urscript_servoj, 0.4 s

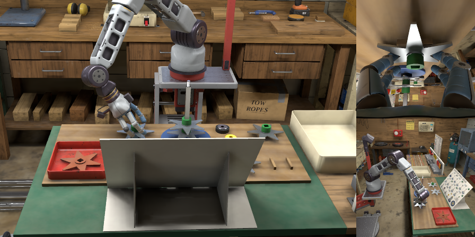R joints 37 47 93 31 66 124, 765 -215 40, 0 59 -81, -100 0 0, 71, tips 18 -44 146, 18 43 146, -18 44 146, -18 -44 146. Torso joints 422. Base. Camera 2215 -193 844, -88 7 -47, 7 100 3
servoj([0.6378, 0.8269, 1.6283, 0.5385, 1.1553, 2.1590])
rq_move(111)
set_thumb([0.018, -0.044, 0.146])
set_index([0.018, 0.043, 0.146])
set_middle([-0.018, 0.044, 0.146])
set_ring([-0.018, -0.044, 0.146])
set_torso([0.422])
set_base([0.000, 0.000, 0.0000])

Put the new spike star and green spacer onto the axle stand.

servoj([0.6364, 0.8319, 1.6216, 0.5381, 1.1604, 2.1631])
rq_move(153)
set_thumb([0.018, -0.037, 0.146])
set_index([0.018, 0.037, 0.146])
set_middle([-0.018, 0.037, 0.146])
set_ring([-0.018, -0.037, 0.146])
